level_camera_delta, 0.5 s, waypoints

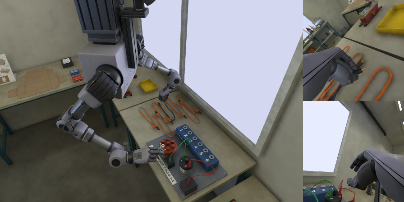R -14 912 666, 83 49 27, 56 -78 -29, 29, tips 15 24 124, 22 69 125, 5 69 125, -11 40 66, -27 38 59. L 44 1100 1337, 7 100 0, 99 -7 12, 8, tips 14 -35 124, 21 -59 126, 5 -58 124, -12 -43 56, -28 -41 51. Base. Camera 1983, -4 64 77, 100 6 0

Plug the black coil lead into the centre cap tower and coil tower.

R467545468553531529499t500500500i500500500m500500500r500500500l500500499 L491493457488501497492t503480493i499514495m500506497r500500500l500500500 B500500500
